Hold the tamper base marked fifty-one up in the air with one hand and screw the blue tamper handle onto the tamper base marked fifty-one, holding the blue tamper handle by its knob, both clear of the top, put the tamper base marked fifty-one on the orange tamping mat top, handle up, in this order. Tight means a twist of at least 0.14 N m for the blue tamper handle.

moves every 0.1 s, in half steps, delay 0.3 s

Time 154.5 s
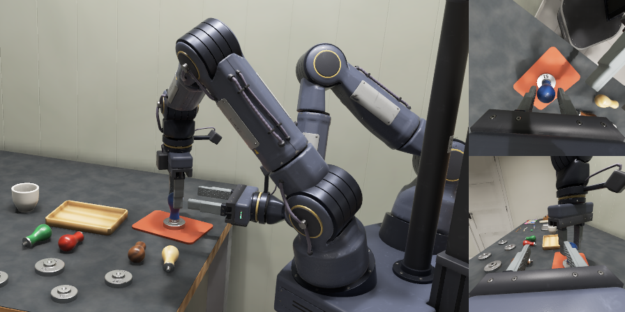C519 R487644591403500524524500597067e552573609 L476656611500600500526500403043e492556547

L504424499
L504446499
L502468502
L502486502
hold
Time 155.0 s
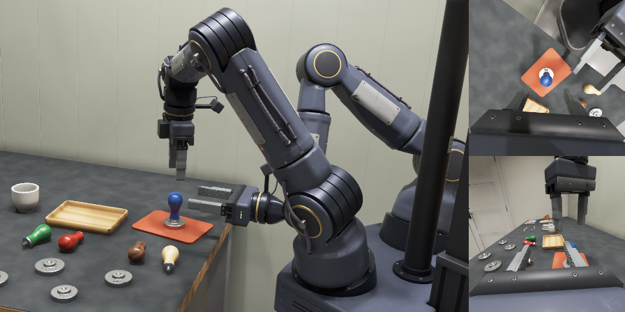C519 R487644591403500524524500597067e552573609 L477637611500600501526500404070e498550541

hold
hold
hold
hold
hold
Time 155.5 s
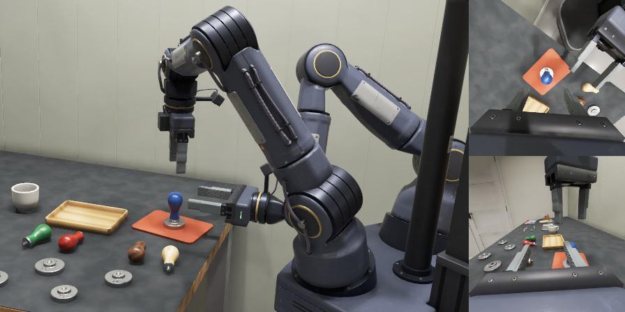C519 R487644591403500524524500597067e552573609 L477635611500600500526500403070e499550541

hold
hold
hold
hold
hold
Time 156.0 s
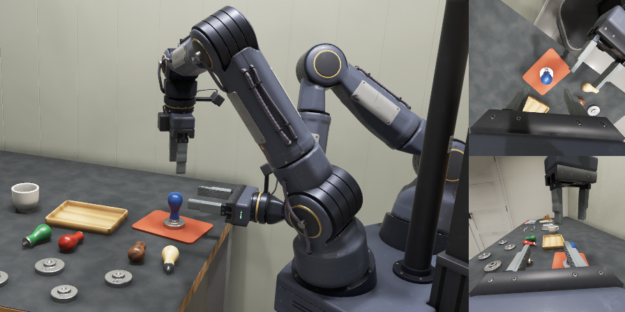C519 R487644591403500524524500597067e552573609 L477635611500600500526500403070e499550541

done
